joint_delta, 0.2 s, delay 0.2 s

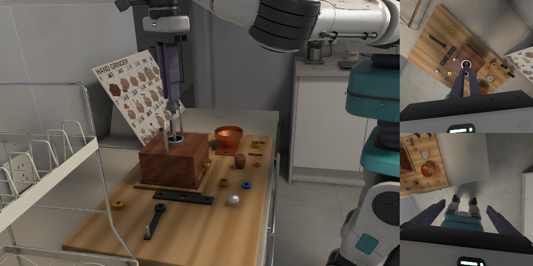R joints 128 13 -84 99 -51 97 -90, 305 7 347, 0 0 -100, 0 -100 0, 128. L joints 102 74 -83 89 93 -109 -97, 428 481 231, 0 0 -100, 93 -37 0, 14. Torso joints 394. Base. Camera -36 998 415, 56 -74 -38, -81 -58 -5

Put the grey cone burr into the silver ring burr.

R500499499498500500499500 L470512492515495536500486 B500500500
